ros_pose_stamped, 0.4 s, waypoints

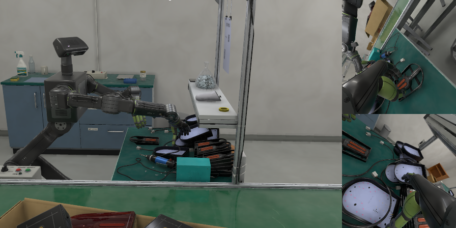R 660 -185 96, 12 1 -99, 39 92 5, 96, tips 15 -26 115, 21 120 115, 4 120 117, -13 121 113, -29 117 92. L 427 48 96, 29 0 -96, 0 100 0, 32, tips 15 -23 125, 21 -70 125, 4 -71 125, -12 -71 122, -27 -73 109. Camera 583 -1915 772, 2 96 -29, 100 -1 2
right_pose: {position: {x: 0.6598, y: -0.1852, z: 0.0961}, orientation: {x: 0.202, y: 0.978, z: 0.015, w: 0.060}}
right_gripper: {position: 0.0960}
right_thumb: {thumb_x: 0.0150, thumb_y: -0.0262, thumb_z: 0.1152}
right_index: {index_x: 0.0209, index_y: 0.1195, index_z: 0.1155}
right_middle: {middle_x: 0.0039, middle_y: 0.1202, middle_z: 0.1169}
right_ring: {ring_x: -0.0126, ring_y: 0.1209, ring_z: 0.1130}
right_little: {little_x: -0.0286, little_y: 0.1170, little_z: 0.0923}
left_pose: {position: {x: 0.4274, y: 0.0481, z: 0.0957}, orientation: {x: -0.002, y: 0.989, z: -0.002, w: 0.145}}
left_gripper: {position: 0.0320}
left_thumb: {thumb_x: 0.0151, thumb_y: -0.0233, thumb_z: 0.1245}
left_index: {index_x: 0.0210, index_y: -0.0701, index_z: 0.1252}
left_middle: {middle_x: 0.0041, middle_y: -0.0705, middle_z: 0.1252}
left_ring: {ring_x: -0.0125, ring_y: -0.0708, ring_z: 0.1217}
left_little: {little_x: -0.0272, little_y: -0.0730, little_z: 0.1093}

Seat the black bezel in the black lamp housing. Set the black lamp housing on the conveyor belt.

right_pose: {position: {x: 0.6584, y: -0.1936, z: 0.0880}, orientation: {x: 0.202, y: 0.977, z: 0.015, w: 0.060}}
right_thumb: {thumb_x: 0.0150, thumb_y: -0.0265, thumb_z: 0.1151}
right_index: {index_x: 0.0209, index_y: 0.1195, index_z: 0.1154}
right_middle: {middle_x: 0.0038, middle_y: 0.1195, middle_z: 0.1166}
right_ring: {ring_x: -0.0126, ring_y: 0.1207, ring_z: 0.1130}
right_little: {little_x: -0.0288, little_y: 0.1172, little_z: 0.0921}
left_pose: {position: {x: 0.4199, y: 0.0389, z: 0.0853}, orientation: {x: -0.002, y: 0.989, z: -0.002, w: 0.145}}
left_gripper: {position: 0.0326}
left_thumb: {thumb_x: 0.0151, thumb_y: -0.0228, thumb_z: 0.1239}
left_index: {index_x: 0.0209, index_y: -0.0702, index_z: 0.1252}
left_middle: {middle_x: 0.0041, middle_y: -0.0698, middle_z: 0.1249}
left_little: {little_x: -0.0271, little_y: -0.0729, little_z: 0.1093}
